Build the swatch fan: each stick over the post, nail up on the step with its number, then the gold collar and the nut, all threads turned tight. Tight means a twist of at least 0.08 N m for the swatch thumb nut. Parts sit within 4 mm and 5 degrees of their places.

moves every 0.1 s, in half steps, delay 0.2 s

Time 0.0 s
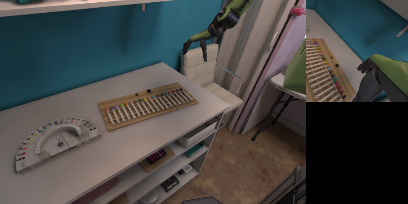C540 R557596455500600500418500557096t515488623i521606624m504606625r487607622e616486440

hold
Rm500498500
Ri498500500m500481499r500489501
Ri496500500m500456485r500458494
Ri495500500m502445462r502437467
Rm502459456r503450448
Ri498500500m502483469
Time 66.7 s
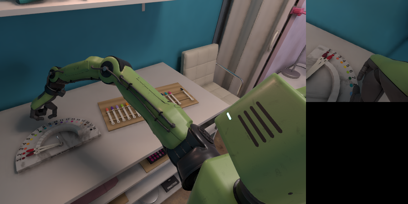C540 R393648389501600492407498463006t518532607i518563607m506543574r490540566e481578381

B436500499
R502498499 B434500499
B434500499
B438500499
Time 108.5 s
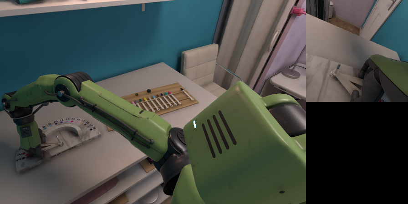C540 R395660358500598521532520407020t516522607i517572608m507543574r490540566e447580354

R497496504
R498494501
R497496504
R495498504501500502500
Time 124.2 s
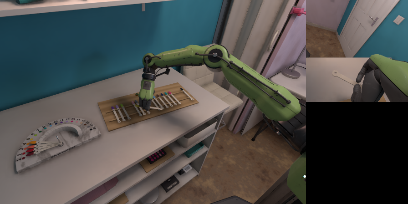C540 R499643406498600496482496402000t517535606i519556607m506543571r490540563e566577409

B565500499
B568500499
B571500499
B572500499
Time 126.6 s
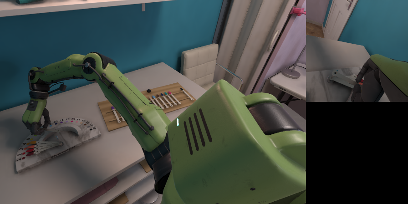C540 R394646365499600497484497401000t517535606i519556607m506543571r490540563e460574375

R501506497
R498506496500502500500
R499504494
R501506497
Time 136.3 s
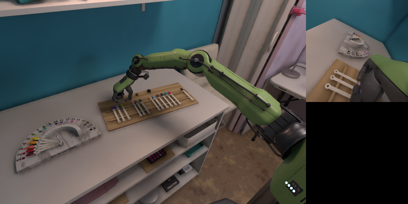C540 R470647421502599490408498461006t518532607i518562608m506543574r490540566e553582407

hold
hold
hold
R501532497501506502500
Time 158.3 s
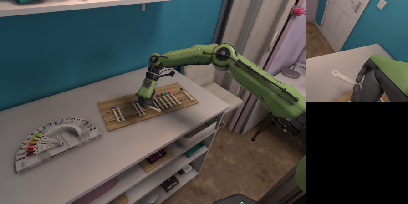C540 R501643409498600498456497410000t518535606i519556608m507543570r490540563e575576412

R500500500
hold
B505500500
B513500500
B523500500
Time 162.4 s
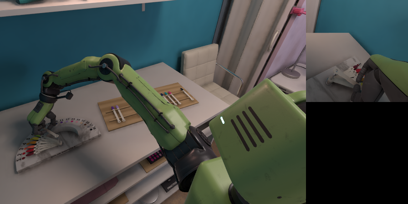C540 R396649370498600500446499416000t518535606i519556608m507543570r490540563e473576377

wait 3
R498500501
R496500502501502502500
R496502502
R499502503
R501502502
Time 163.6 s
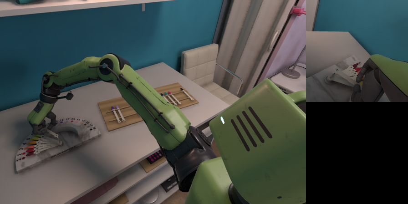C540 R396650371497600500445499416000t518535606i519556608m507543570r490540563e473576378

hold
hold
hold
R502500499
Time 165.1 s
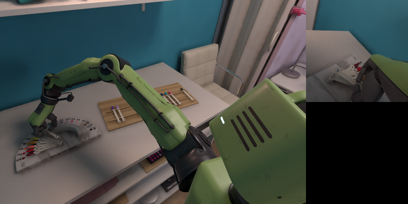C540 R396651371497600500445499417000t517535606i519556608m507543570r490540563e473576378

R500514500498512496500
R499522498498512496500
R499524498500510500500
R499522498500510500500
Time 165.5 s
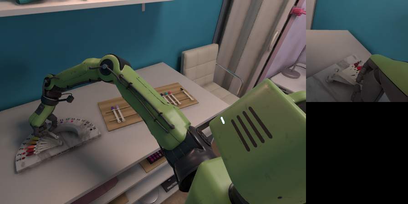C540 R396653371499600500440499420000t517535606i519556608m507543570r490540563e473577378

R499516498502508499500
R499510498
hold
hold
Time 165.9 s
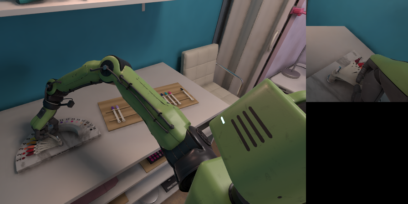C540 R396657370499600500436500423000t517535606i519556608m507543570r490540563e473578378

hold
Rt500501500i500499500
Rt500499500i500499500
Rt500498500i500502500
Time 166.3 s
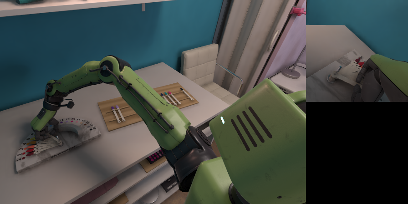C540 R396658370499600501436500423000t517534606i519556608m507543570r490540563e473578378

Rt500497500i500503500
Rt500497500i499506500m500500501r500500501
Rt500499500m500500502r500500502
Rm500500503
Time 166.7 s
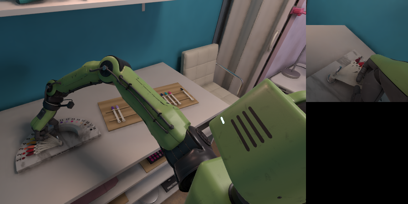C540 R396658370499600501436500423004t517532606i519558608m507543570r490540563e473578378

Rr500500502
hold
Rt501500500m500500501
R500496500
R500492500
R500484500497498499500
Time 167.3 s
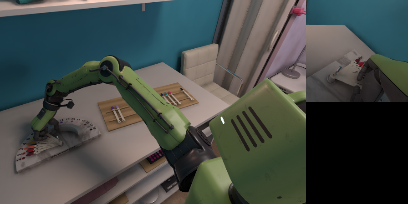C540 R396657370499600501436500423006t518532606i518562608m507543574r490540566e473578378

R502476499497496499500
R502472499497494499500
R500472500497494499500
R495466513497502499500
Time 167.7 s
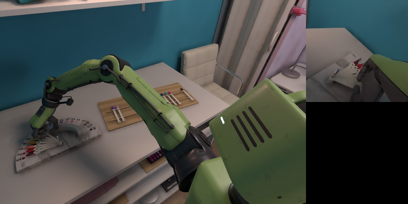C540 R396653370500600499438499422006t518532606i518562608m507543574r490540566e473577378

R487452537496516500500
R488458557495526498500
R492482566496530497500
R495506569499532498500
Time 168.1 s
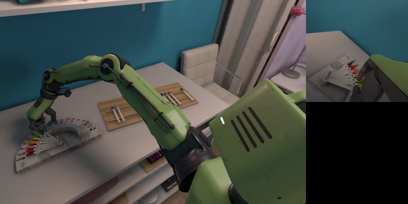C540 R394645377500600496431497428006t518532606i518562608m507543574r490540566e473577379

R498516570499532498500
R503514570499532498500
R503506570499532498500
R503502570500532500500
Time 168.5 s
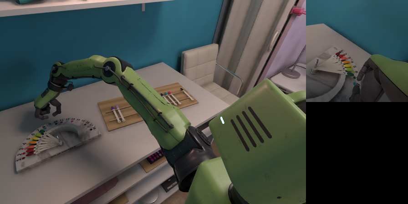C540 R393646392501600494416497446006t518532606i518562608m507543574r490540566e475581381

R503506567502530499500
R505508551502524499500
R501504524502512499500
hold
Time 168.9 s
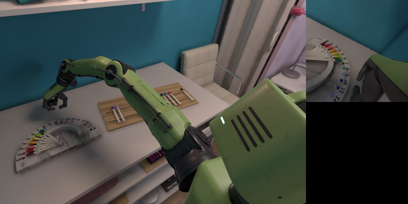C540 R394648405500600494406498465006t518532606i518562608m507543574r490540566e476585383

hold
R500498500
B499500500
B493500500
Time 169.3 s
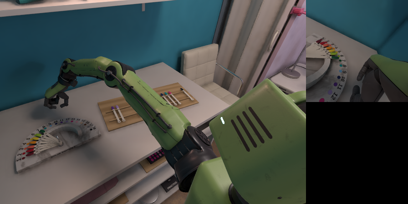C540 R394648406500600494406498466006t518532606i518562608m507543574r490540566e475585383

B485500500
B477500500
B470500500
B463500500
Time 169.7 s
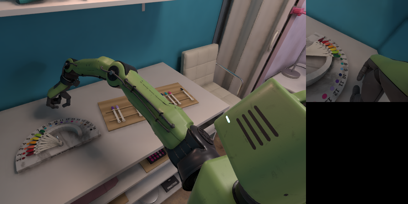C540 R397648407501600494406499466006t518532606i518562608m507543574r490540566e478585384

B456500500
B450500499
B444500499
B440500499
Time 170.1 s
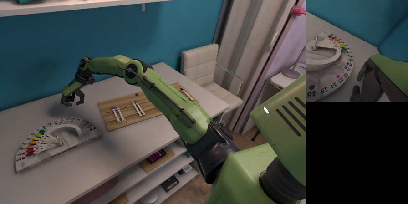C540 R413648413501600494406499466006t518532606i518562608m507543574r490540566e492585389

B436500500
B432500500
B429500500
B428500500
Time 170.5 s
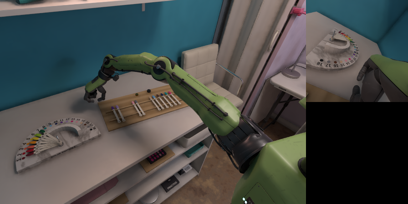C540 R442648422500600494406499466006t518532606i518562608m507543574r490540566e524585399

B427500499
B426500499
B428500500
B430500500
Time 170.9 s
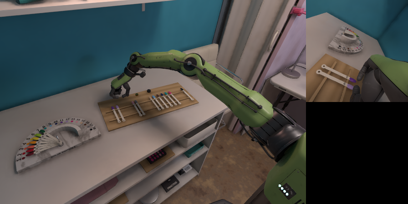C540 R468648431500600494406498466006t518532606i518562608m507543574r490540566e546585406

B432500500
B435500499
B439500500
B444500500
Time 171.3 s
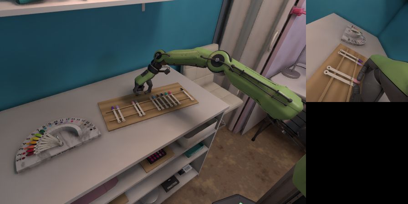C540 R496648440500600494406498466006t518532606i518562608m507543574r490540566e574585416

B450500500
B456500499
B463500499
B470500500
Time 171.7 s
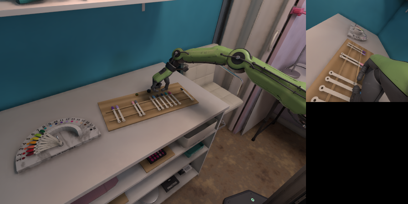C540 R521648448500600494406498466006t518532606i518562608m507543574r490540566e602585425

B477500500
B484500500
hold
hold
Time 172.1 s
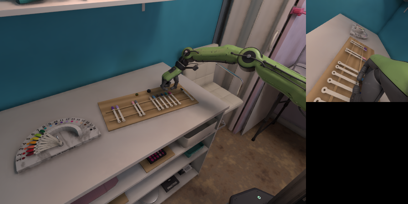C540 R531648452500600494406498467006t518532606i518562608m507543574r490540566e612585428

hold
hold
hold
R510530502498504501500
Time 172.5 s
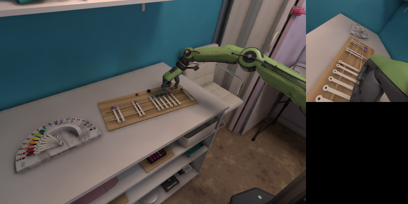C540 R531648452500600494406498466006t518532606i518562608m507543574r490540566e612585428

R516562501498506501500
R514566502503502501500
R505548502508498503500
R501534497508500503500
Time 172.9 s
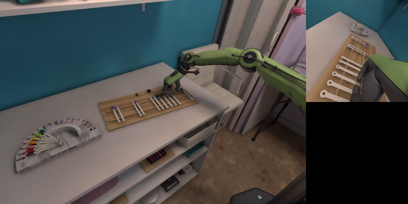C540 R533656452500600494405498469006t518532606i518562608m507543574r490540566e614587430

R501524497505502502500
R500516500
R500512500501502502500t500498500i500502500
R502506499
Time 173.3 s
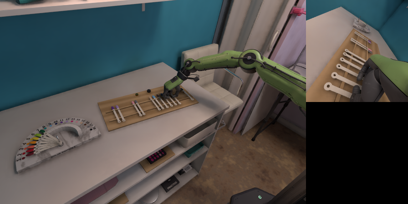C540 R533663452498600499405498469006t518532606i518562608m507543574r490540566e615589431

R504502500
R503500501499498498500t500498501
R503496501500496500500
R502494499
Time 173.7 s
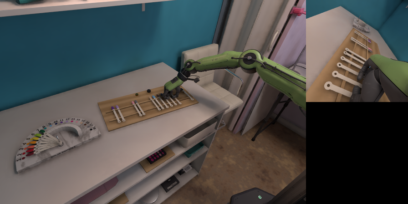C540 R533664452498600499405498469008t518531606i518564608m507543574r490540566e615589431

R500492500500498500500t500501500
R497492499i500498499m500500499r500500499
R496496497500502500500t500502500i500498500m499501500r500500501
Rt500501499i500498499m500500499r500500499
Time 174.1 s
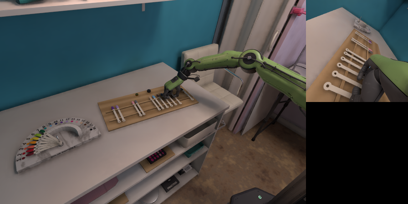C540 R533662452498600499405498467008t518530606i518564608m507543574r490540566e615589431

Ri500499500m500500499r500500498
Rm500500501r500499500
Ri500499500m500500499r500500499
R500500500t500501501i500500501m500500501r500500502
R500506500500502500500
R500512500500506500500
hold
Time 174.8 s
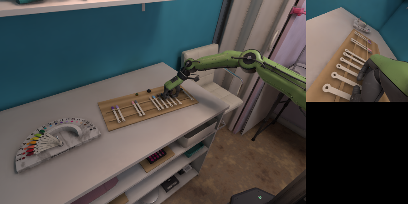C540 R533662452498600498405497468006t518532606i518562608m506543573r490540565e615589431

R500504500
hold
hold
Ri500500499
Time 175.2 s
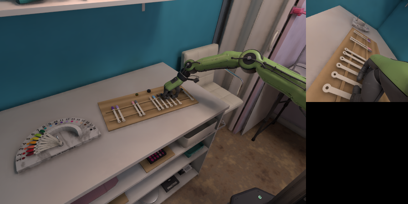C540 R533664452498600499404497471005t518532607i518562608m506543574r490540566e615589431

Rt500499500
R500504500
R500504500502500499500t500504500i501496500
Ri500496501
Ri500496501
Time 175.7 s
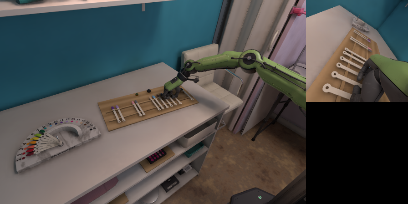C540 R533664452498600499404498471004t518533606i518561607m506543574r490540566e615589431

Rt500502500i500496501
Rt500498500i500500501
Rt500498499i500499499m500500499r500500499
R500504500500500500500t500500499i500498498m500500498r500500498
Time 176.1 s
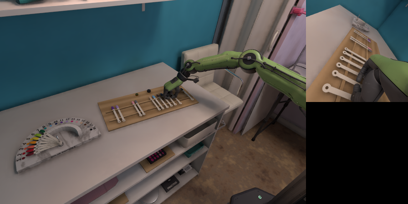C540 R533664452498600499404498471000t518536606i518557608m507543574r490540566e615589431

Ri500498499r500500497
Rm500500498
Rr500501498
R502500499
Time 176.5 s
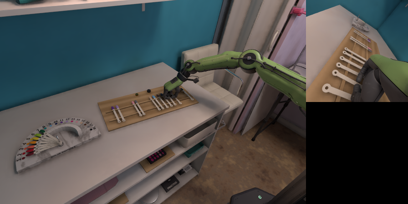C540 R533664452497600499404497471000t518535606i519557607m507543572r490540564e615589431

R502496499
R500490500497498499500
R500482500497496499500t500501500
R500476500497494499500
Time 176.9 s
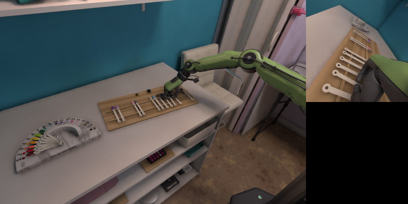C540 R533663452498600498405497470000t518535606i519556607m507543571r490541562e615588431

R499468498497494499500m500500499
R501474497
R499486498500498500500
R500496500
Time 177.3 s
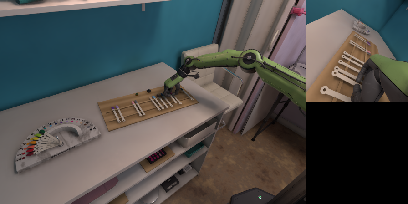C540 R533658452499600496406497467000t518535606i519556607m507543570r490541562e615588431

hold
hold
R495490476500486500500
R492480451502474499500
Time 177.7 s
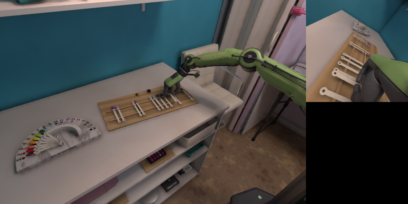C540 R533657452499600497406498466000t518535606i519556607m507543570r490541562e615587431

R490474438502468499500
R492472437502468499500
R495474438502468499500
R496474437502468499500
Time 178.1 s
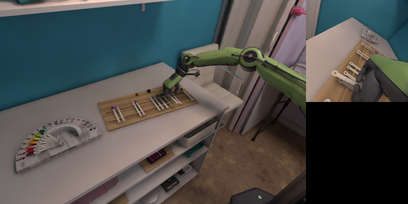C540 R531653441500600498415498447000t518535606i519556607m507543570r490541562e612584428

R499472438503468501500
R499472438503468501500e490472483
R499470438503468501500
R501474442502470499500
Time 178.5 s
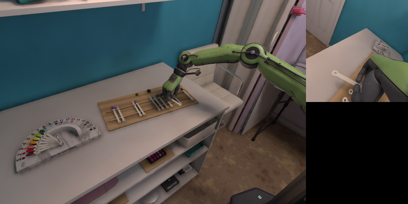C540 R530647428500600500430500429000t518535606i519556607m507543570r490541562e610578424

R500482462502480499500
R502494486
hold
hold
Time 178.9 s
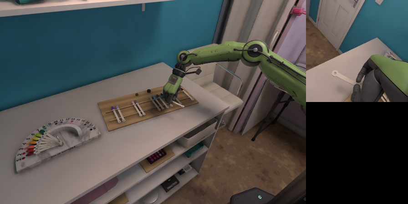C540 R531643420500600502441501419000t518535606i519556607m507543570r490541562e608575421

hold
hold
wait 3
B502500500
B507500500
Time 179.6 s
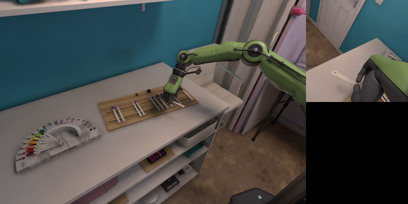C540 R531643420500600501441501419000t518535606i519556607m507543570r490541562e608575421

R499500498 B515500500
B523500500
B531500500
B538500500
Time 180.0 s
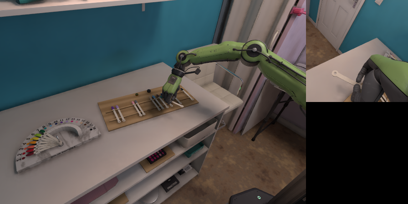C540 R527643419500600501441501419000t518535606i519556607m507543570r490541562e603575419

B545500500
B551500500
B556500500
B561500500
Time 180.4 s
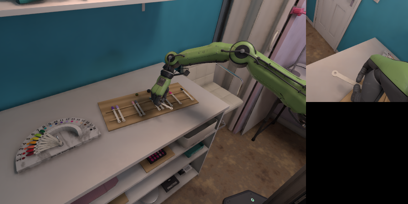C540 R511643414500600501441501419000t518535606i519556607m507543570r490541562e585575413

B566500500
B569500500
B571500500
B572500500
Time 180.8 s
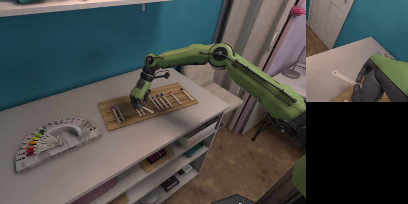C540 R485643405500600501441501419000t518535606i519556607m507543570r490541562e559575405

B573500500
B573500501
B572500501
B570500500
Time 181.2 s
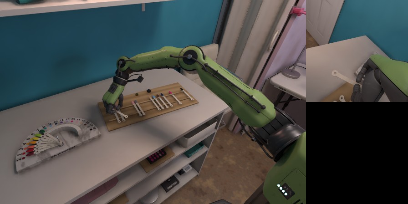C540 R456643396500600501441501419000t518535606i519556607m507543570r490541562e530575395

B566500500
B563500500
B559500500
B554500500
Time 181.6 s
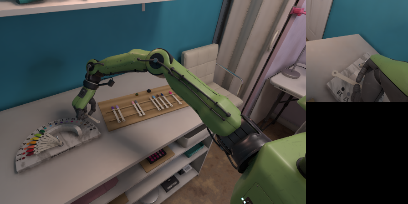C540 R428643386500600501441501419000t518535606i519556607m507543570r490541562e502575386

B547500500
B541500500
B534500500
B526500500
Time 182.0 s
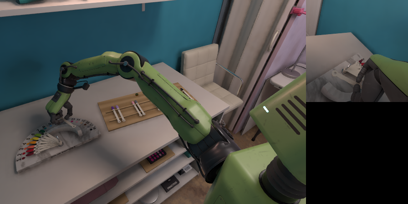C540 R407643380500600501441501419000t518535606i519556607m507543570r490541562e482575380

B518500500
B511500500
hold
hold
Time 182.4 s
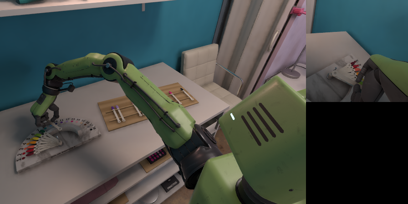C540 R397643376500600501441501419000t518535606i519556607m507543570r490541562e474575377

hold
hold
hold
R500508482t500502499
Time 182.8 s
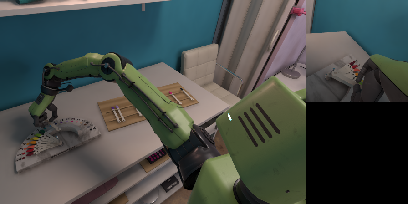C540 R397643376500600501441501419000t518535606i519556607m507543570r490541562e474575377

R500514469
R500514471500500500500
R498510486
R498508496500502500500
